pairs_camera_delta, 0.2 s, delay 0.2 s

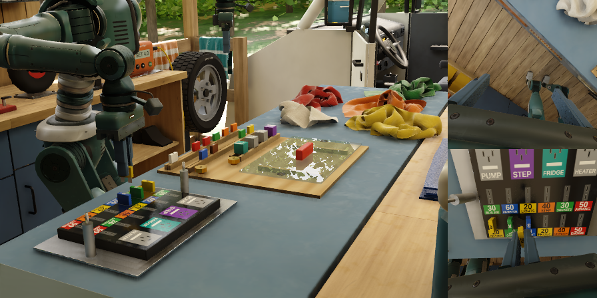R -195 38 1077, 4 96 29, -31 29 -91, 8. L 10 -354 1894, 3 96 28, -3 29 -96, 110. Base. Camera 435, -3 -96 -29

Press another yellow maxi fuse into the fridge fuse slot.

R: position x=-23 y=+45 z=-35 rotation rx=-0.1 ry=+10.1 rz=+3.1 grip=-8 | L: position x=+0 y=+0 z=+0 rotation rx=+0.0 ry=+0.0 rz=+0.1 | base forward=+0 left=+0 turn_left=+0.0
